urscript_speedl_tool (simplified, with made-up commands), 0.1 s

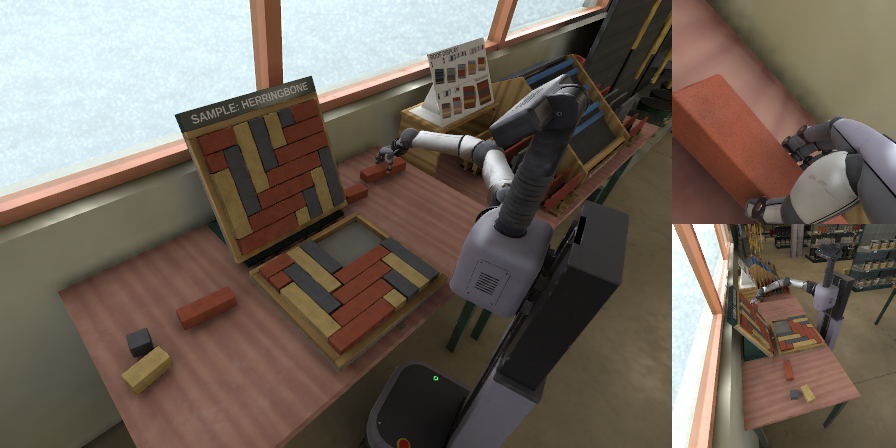R 239 878 1343, 0 100 0, -56 0 83, 43, tips 14 12 105, 18 67 106, 3 67 105, -11 67 102. Base. Camera 1720, 4 66 75, 100 -6 0

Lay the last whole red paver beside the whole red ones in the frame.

speedl(in_tool([0.002, -0.002, -0.119, 0.00, 0.00, 0.00]), a=5)
rq_move(166)
set_thumb([0.000, 0.000, 0.000])
set_index([0.000, 0.000, 0.000])
set_middle([0.000, 0.000, 0.000])
set_ring([0.000, 0.000, 0.000])
set_base([0.000, 0.000, 0.00])
